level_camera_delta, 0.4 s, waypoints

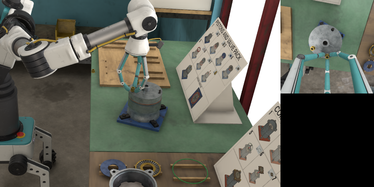R 47 776 1278, -1 100 0, -27 0 -96, 20, tips 0 -16 200, 14 8 199, -14 8 200. Base. Camera 908, 5 53 85, 100 -9 0

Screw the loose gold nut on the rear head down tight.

R500500500500364500496t500504500i498499500m503498500 B500500500
